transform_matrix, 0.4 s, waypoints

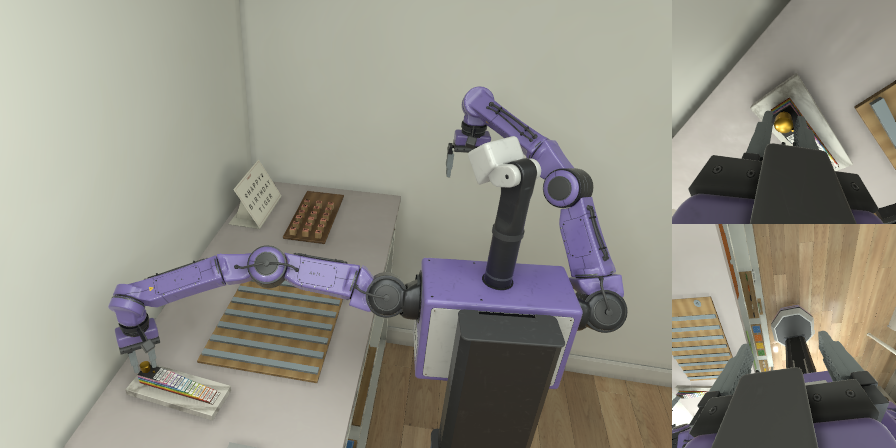R 489 30 1268, 0 0 -100, 0 -100 0, 94. L -8 851 925, 0 0 -100, 52 -85 0, 32. Base. Camera -972 280 1998, 84 7 -54, 9 -100 1
right matrix: 1.000 0.000 0.000 0.489 0.000 -1.000 -0.001 0.030 0.000 0.001 -1.000 1.268; gripper: 0.094
left matrix: 0.854 0.519 -0.001 -0.008 0.519 -0.854 0.000 0.851 -0.001 -0.001 -1.000 0.925; gripper: 0.032
base: 0.000 0.000 0.000

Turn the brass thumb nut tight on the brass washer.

right matrix: 1.000 -0.001 0.001 0.489 -0.001 -1.000 -0.001 0.030 0.001 0.001 -1.000 1.268
left matrix: 0.025 1.000 -0.001 -0.008 1.000 -0.025 -0.001 0.851 -0.002 -0.001 -1.000 0.925
